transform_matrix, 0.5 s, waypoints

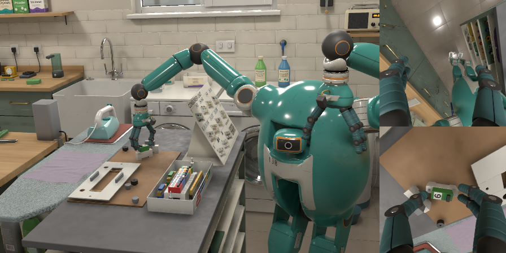R 220 -661 963, 0 1 -100, 100 5 0, 59, tips 0 -38 145, 12 38 146, -12 38 147. L 409 305 1243, 0 0 -100, 0 -100 0, 126, tips 0 75 145, 12 -74 147, -12 -74 147. Base. Camera 1438 826 1647, -68 -67 -30, -69 72 -5
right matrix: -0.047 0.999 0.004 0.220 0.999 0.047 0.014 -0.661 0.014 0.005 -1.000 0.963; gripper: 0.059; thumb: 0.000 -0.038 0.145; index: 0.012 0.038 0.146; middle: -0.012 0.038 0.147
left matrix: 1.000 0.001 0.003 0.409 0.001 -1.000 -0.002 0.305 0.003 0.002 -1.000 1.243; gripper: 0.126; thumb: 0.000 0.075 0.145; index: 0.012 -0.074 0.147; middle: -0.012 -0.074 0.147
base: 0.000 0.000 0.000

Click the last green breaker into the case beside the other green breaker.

right matrix: -0.044 0.999 0.005 0.220 0.999 0.044 0.010 -0.661 0.010 0.006 -1.000 0.952; gripper: 0.031; thumb: 0.000 -0.022 0.143; index: 0.012 0.022 0.145; middle: -0.012 0.021 0.145
left matrix: 1.000 0.001 0.003 0.408 0.001 -1.000 -0.002 0.305 0.003 0.002 -1.000 1.243
